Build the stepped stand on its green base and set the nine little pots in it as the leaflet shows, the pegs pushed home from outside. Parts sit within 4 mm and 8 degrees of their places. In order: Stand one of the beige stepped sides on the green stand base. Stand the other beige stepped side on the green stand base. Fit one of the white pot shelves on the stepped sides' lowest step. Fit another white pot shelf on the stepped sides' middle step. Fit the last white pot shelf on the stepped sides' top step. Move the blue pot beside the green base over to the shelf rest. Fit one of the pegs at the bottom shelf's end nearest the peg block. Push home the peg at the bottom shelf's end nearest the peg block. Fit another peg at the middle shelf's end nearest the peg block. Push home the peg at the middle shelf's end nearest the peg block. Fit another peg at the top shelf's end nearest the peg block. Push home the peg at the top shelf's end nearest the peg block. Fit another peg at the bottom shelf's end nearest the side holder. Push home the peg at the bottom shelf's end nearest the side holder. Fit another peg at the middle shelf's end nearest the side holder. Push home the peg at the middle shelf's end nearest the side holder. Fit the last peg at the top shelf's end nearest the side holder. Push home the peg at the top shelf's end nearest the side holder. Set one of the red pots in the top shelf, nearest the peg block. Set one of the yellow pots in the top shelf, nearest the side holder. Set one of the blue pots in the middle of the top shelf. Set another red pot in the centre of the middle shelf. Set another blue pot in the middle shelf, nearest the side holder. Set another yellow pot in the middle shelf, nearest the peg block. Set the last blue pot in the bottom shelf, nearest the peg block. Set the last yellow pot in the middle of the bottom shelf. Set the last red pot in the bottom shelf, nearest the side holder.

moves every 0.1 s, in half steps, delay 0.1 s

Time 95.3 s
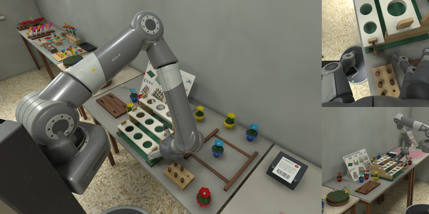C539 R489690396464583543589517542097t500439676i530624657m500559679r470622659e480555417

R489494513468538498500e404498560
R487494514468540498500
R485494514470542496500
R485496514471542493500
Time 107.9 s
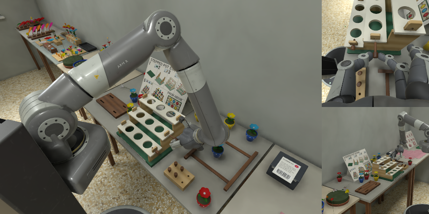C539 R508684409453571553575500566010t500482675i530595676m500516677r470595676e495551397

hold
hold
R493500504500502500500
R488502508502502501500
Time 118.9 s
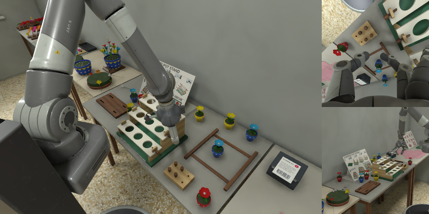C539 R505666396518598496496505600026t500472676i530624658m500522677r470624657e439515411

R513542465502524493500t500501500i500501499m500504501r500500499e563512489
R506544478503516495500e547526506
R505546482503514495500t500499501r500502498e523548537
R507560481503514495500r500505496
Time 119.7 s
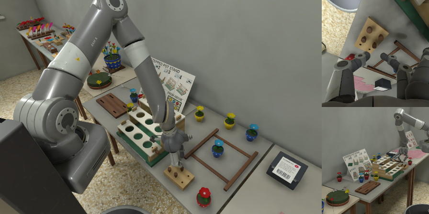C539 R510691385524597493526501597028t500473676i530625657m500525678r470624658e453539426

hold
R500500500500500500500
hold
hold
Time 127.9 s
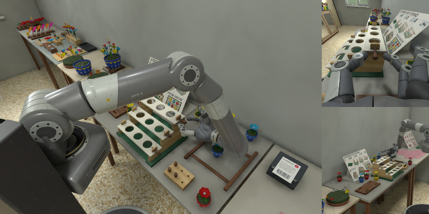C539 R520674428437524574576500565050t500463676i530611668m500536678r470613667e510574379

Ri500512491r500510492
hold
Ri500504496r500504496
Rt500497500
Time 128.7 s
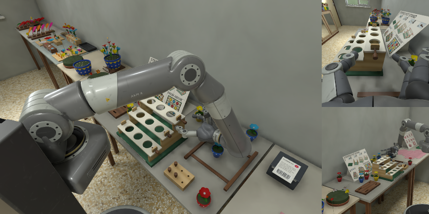C539 R522670425437524574576500565097t500439676i530623658m500559678r470622660e511572377

R503484497500494477500r500503497
R497490503501492473500
R493490506499490465500
R492490508498486457500r500503497e465434539
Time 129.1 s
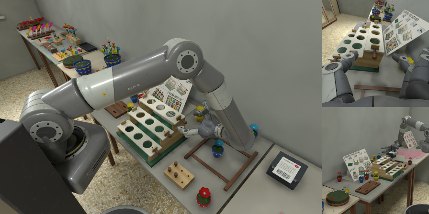C539 R523667424439536571571486569098t500438676i530624658m500559678r470621660e509564378

R489490513497482451500
R487492514496478449500
R489492511495476452500r500503497
R489492511493474454500
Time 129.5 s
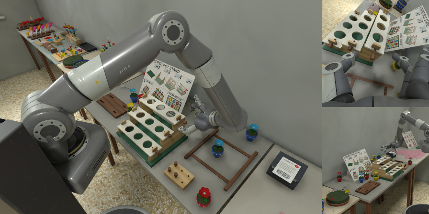C539 R521666426447559561551464578098t500438676i530623658m500560678r470620661e500548386

R487492514493472454500r500503497
R487492514492470455500r500503497
R487492514490468457500r500503497e434448539
R487492514488466458500r500503497
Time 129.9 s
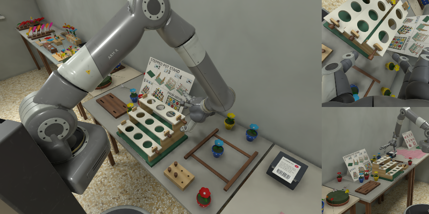C539 R519665429459578547518456588098t500438676i530623658m500560678r470618663e488534393

R487494514487464460500
R485494514485464463500
R487494514484462463500
R488494516482460466500r500506495
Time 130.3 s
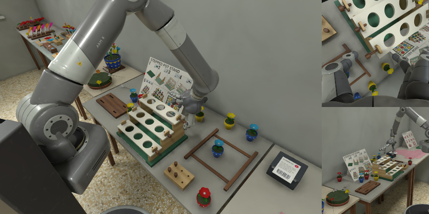C539 R516664431474592529480465592098t500438676i530623658m500560678r470616665e473525401

R485494514481462468500
R485494514479460470500e428488539
R487496514478462473500r500505496
R489500513479464477500r500505496
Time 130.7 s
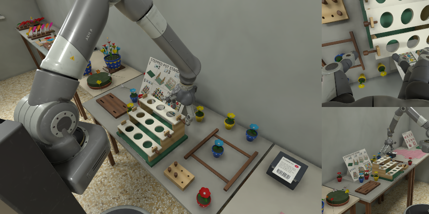C539 R514663434491599510446487583098t500438676i530623658m500560678r470618663e459520408

R490516509483474484500r500505496
R495538504489486491500r500504496
R499548502r500503497
R501542502
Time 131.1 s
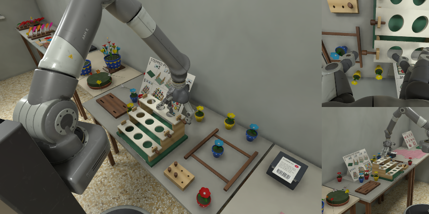C539 R512668435501600499432502574098t500438676i530623658m500560678r470623659e450523415

R499526498500500500500
R499510498
hold
hold
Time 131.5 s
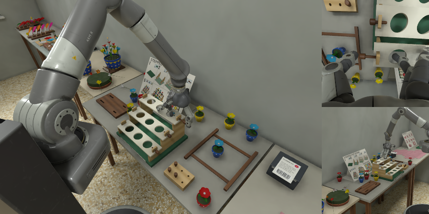C539 R512673435501600499432502574098t500438676i530623658m500560678r470625657e452527417

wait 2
R499500502t500508500m500492500
R497500505t500512500m500489500
R495500505m500489500
R495500504t500496500m500488500
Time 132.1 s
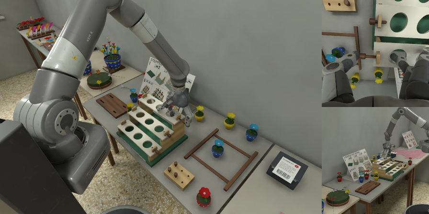C539 R512673436501600499432502574083t500445676i530623658m500552678r470625657e452527417

R495500504t500494500m500499500
R495500504t500501500i500499500m500492499r500498502
R495500505t500513499i500497503m500481496r500493506
R495498505t500525497i500494505m500466492
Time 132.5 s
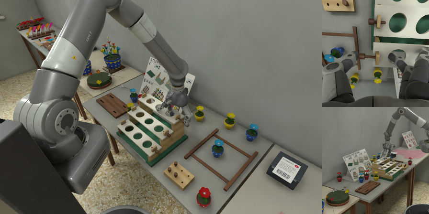C539 R511673437501600499432502574080t500443676i530621660m500546678r470624658e451527418

R495498505t500525497i500493506m500465491r500492506
R497498503t500527495i500492506m500465490r500492506
R499498502t500528495i500492506m500468490r500492506
Rt500526494m500468489r500492505
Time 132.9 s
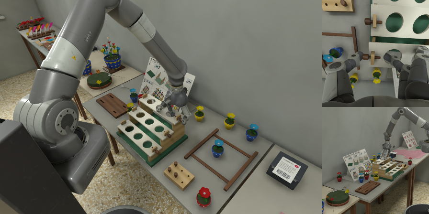C539 R510673438501600499432501574054t500455675i530614666m500532677r470615665e451527418

Ri500494504r500492505
Rm500467489r500492505
Rr500492505
Rt500521496i500501500m500471491r500494504
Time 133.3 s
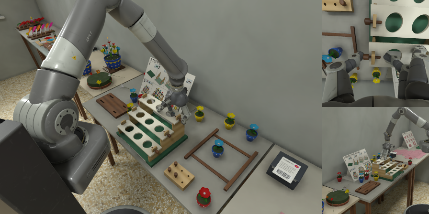C539 R510673438500600500432500574053t500456675i530611668m500533678r470610668e452527417

Rt500509499m500488497r500498501
Rt500499500m500500499r500502499
Rt500498500m500502500
Rt500497500m500502500
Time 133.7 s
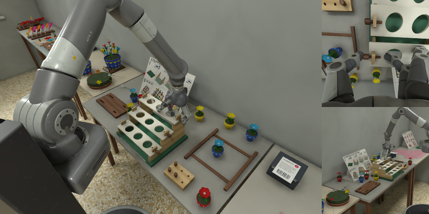C539 R510673438500600500432500574056t500455676i530612668m500535678r470611667e452527417

Rt500496500m500503500
Rt500493500i500503498m500511500r500504497
Rt500495500i500511491r500506495
Rt500499500i500509492r500511491
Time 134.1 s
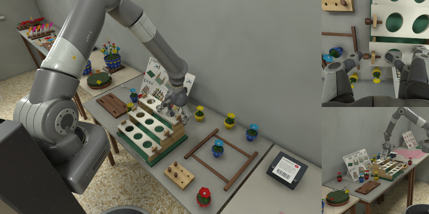C539 R510673438501600499432501574068t500450676i530613667m500541678r470614666e451527418

Rt500502500i500509492
R500498500i500506495r500507495
R500484500e487494499
R500468500e482484495
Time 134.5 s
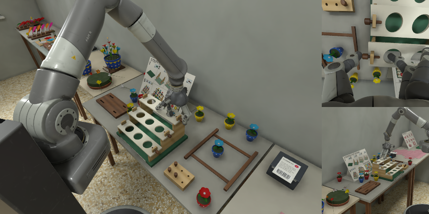C539 R510672438501600499432502574072t500450676i530624657m500546678r470624658e451527418

R498462501
R500462500
R502476499
hold
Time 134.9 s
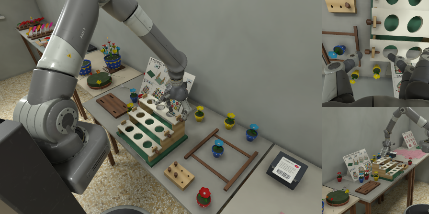C539 R510664438501600499432502574072t500451676i530625657m500546678r470624657e447523416

R500500500
hold
R499498498t500503500m500498500
R500482492498506499500t500511500m500489500
R497464482497516497500t500512500m500488500
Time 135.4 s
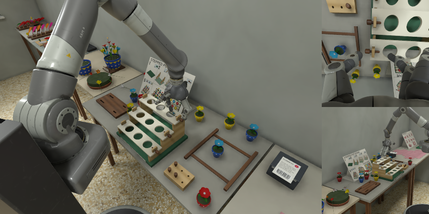C539 R510664438501600498433502574070t500452676i530625657m500546678r470624657e447522416

R495464466495530495500t500512500m500488500
R492474450492542492500t500512500m500488500
R493484444489548491500t500512500m500489500e450500514
R493490444489548489500t500504500m500494499e452508520
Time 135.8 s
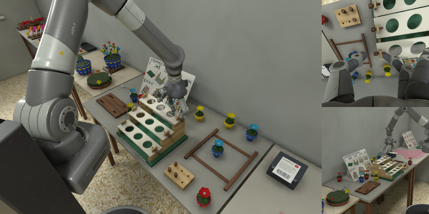C539 R509657429505600493455509589042t500466676i530625657m500531678r470624657e439518414

R493494444490548488500t500501500m500499500e456512521
R494496441492548486500t500502499m500496499
R494496441492548486500t500511497i500497503m500484495r500496503
R493498444492548486500t500504500i500499500m500498500r500500499
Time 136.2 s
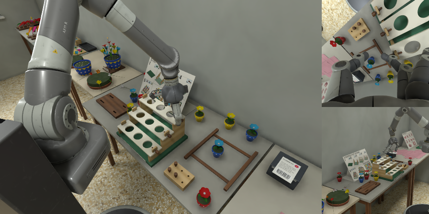C539 R507655416511598484492517598032t500470675i530625657m500525677r470624657e429520418

R491502444491548484500t500507499i500498501m500491498r500498502
R493506444493548481500t500498502i500502498m500507503r500503498
R492520442495546481500t500498501e465546537
R494536441495546481500
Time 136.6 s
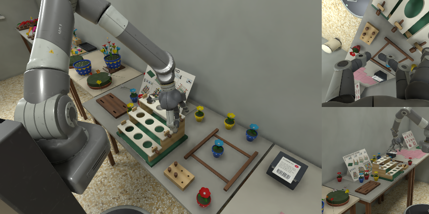C539 R506656403515595474531520593021t500475675i530624657m500520677r470624658e421525423

R495556443494544479500
R493574446496542478500
R492584448498540478500
R493588452499536480500e507590540
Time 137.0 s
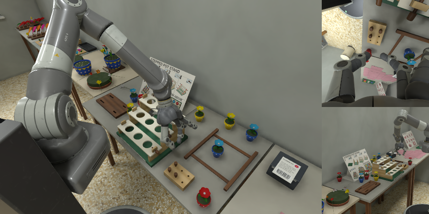C539 R504670390520592465564515576027t500473676i530625657m500524678r470625657e418540433

R493588454499534480500
R494586456500534479500
R496572462501528481500
R496552470501520487500
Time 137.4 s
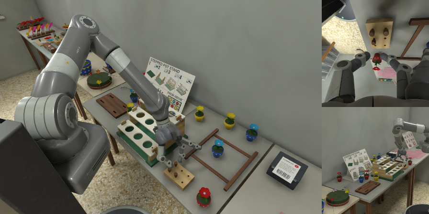C539 R503689380524588458583504555027t500473676i530625657m500524678r470625657e421561441

R496528487500510494500
R499510496
hold
hold
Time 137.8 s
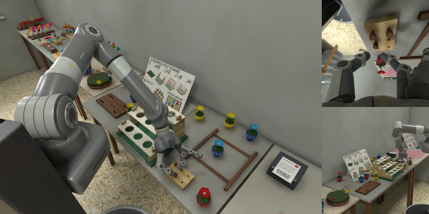C539 R503695377525587456587500549027t500473676i530625657m500524678r470625657e422569443

hold
hold
hold
R500520500e501520504
R501540502
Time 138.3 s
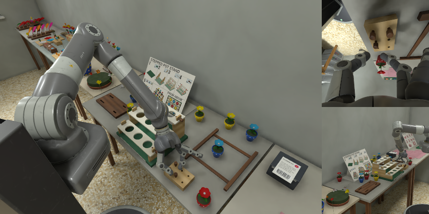C539 R503695377525587457587500550027t500473676i530625657m500524678r470625657e422568443

R500542500
R500532500
R498518501
hold
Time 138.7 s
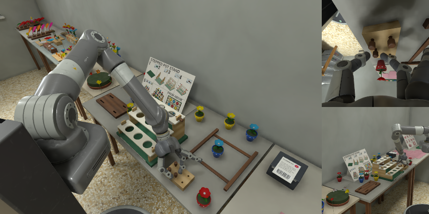C539 R503703377524587456587501550027t500473676i530625657m500524678r470625657e424575444

hold
hold
Rt500504500m500496500
Rm500495500
Rt500504500m500495500
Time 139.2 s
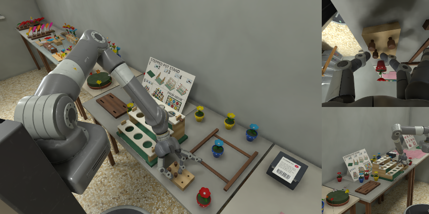C539 R503704377524587456587500550024t500475676i530625657m500522678r470625657e424575444

Rt500504500m500495500
Rt500504500m500495500
Rt500504500m500495500
Rt500504500m500495500
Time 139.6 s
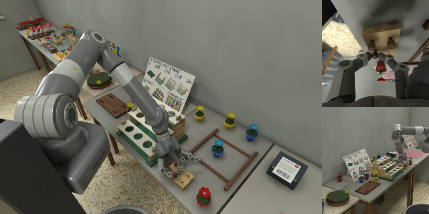C539 R503704377524587456587500550014t500479676i530625657m500517678r470625657e424575444

Rt500502499i500499501m500495498
Rt500507497i500494505m500487494r500497503
Rt500512495i500493506m500480490r500493506
Rt500513494i500493506m500479490r500491508
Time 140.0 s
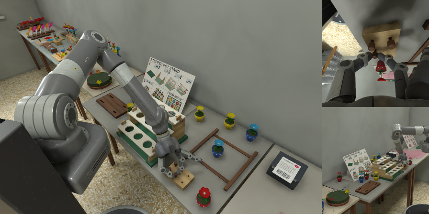C539 R503704377525587456587500550011t500480676i530622659m500515678r470623658e424575444

R500496500t500514495i500492506r500492507
R500490500i500492506r500492506
R500480500i500492506r500492505
R500468500i500492505r500494504
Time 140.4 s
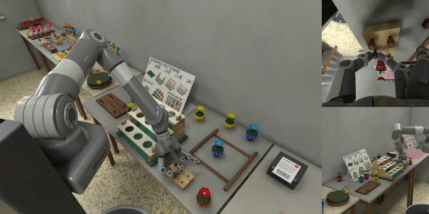C539 R503702377525587456587500550010t500481675i530613666m500515677r470613667e424574443

R495452504498496501500i500492505m500479491r500493504
R490438509497492503500i500493504r500492505
R479422522491482507500i500492504e430454488
R470412535486472510500r500495503e404452483
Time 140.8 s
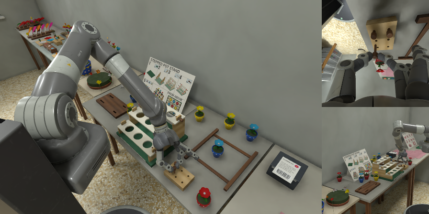C539 R501690379525586456584503554010t500481675i530604672m500515678r470604672e419566442

R464406541485466513500i500495503e397450475
R460410542483464515500i500495502e397454466
R458422545480462516500
R456434550478458517500
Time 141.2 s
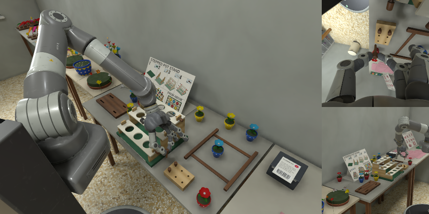C539 R493670388529584454566517573010t500481675i530597676m500515678r470601674e398554437

R453458555478458517500
R453480555476458519500
R453492555474456520500
R451498557474456520500e455502479
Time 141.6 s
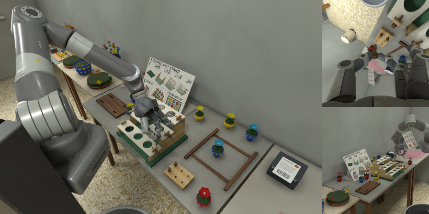C539 R483662400533580451535538586010t500481675i530595676m500515678r470601674e382548428

R448500558473456522500e462502482
R448500558473456522500e470498481
R450500558473456524500e479494483
R451498555473458524500
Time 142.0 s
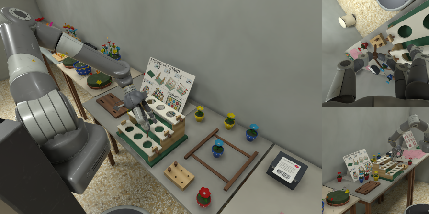C539 R471661412538576447498558581010t500481675i530595676m500515678r470601674e373548423

R449500556473460522500
R450500558471460523500
R450502558472460525500
R451506557472462525500e504506505
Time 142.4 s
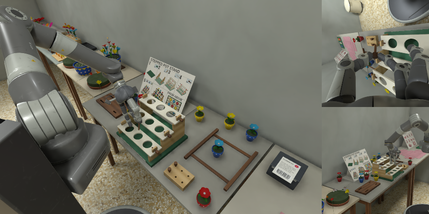C539 R460661425543571444462570561010t500481675i530595676m500515678r470601674e370546421

R451512555470462525500e503516512
R449516556470462525500
R450520558470462525500
R451524555468464526500
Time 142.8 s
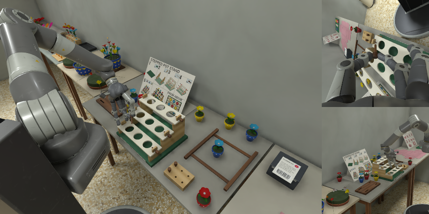C539 R449663438547566441435571528010t500481675i530595676m500515678r470601674e371548423

R451528555468464526500
R450532558468466528500e513544523
R449536556468466528500
R451542555468466528500
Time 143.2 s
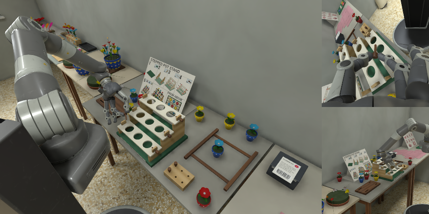C539 R437670451550561439419558491010t500481675i530595676m500515678r470601674e375556428

R451546557466468528500
R451550555466468526500
R452550553468470526500
R456548550470472525500
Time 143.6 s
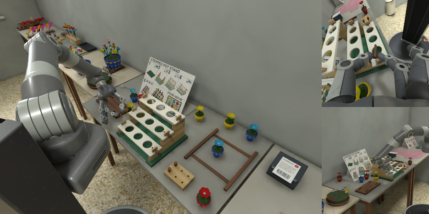C539 R426680463554555436416533457010t500481675i530595676m500515678r470601674e379572435

R464544543473476522500
R474540532478482519500
R476538527481486516500
R484538519485488513500
